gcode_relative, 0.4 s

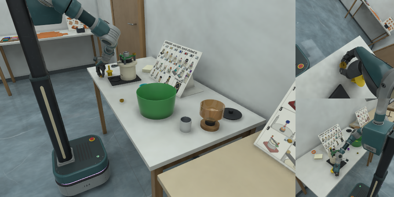R 308 191 761, 0 -1 -100, -38 92 -1, 18, tips 15 30 124, 24 64 126, 6 62 125, -10 41 57, -21 41 51. Base. Camera 29 -1288 1333, 36 80 -48, 90 -43 -4

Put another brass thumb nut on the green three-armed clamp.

G91 G1 X26.3 Y-13.2 Z76.7 A0.1 B0.2 C21.4 S3.4
M100 (ring) 0.4 1.7 -0.8
M100 (little) -0.5 1.3 -0.5
